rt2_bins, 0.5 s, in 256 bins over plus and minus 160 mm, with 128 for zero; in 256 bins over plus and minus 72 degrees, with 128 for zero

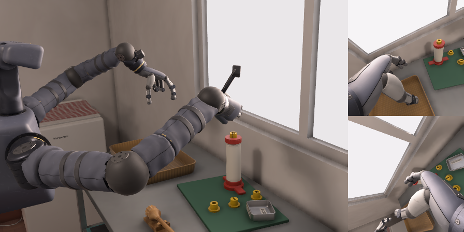R 652 -228 402, 26 97 1, 75 -19 -64, 74, tips 15 2 124, 23 91 125, 6 91 125, -10 40 66, -21 39 60. L 586 107 341, 2 -27 -96, -100 -4 -1, 87, tips 15 4 124, 24 -98 126, 6 -98 125, -10 -40 66, -22 -39 60. Base. Camera 12 -1266 725, 39 87 -29, 90 -43 -5

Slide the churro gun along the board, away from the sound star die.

0 153 139 105 179 162 118 60 128 128 128 128 128 128 128 128 128 128 128 128 128 128 128 147 113 109 118 127 130 24 128 128 128 128 128 128 128 128 128 128 128 128 128 128 128 128 128 128
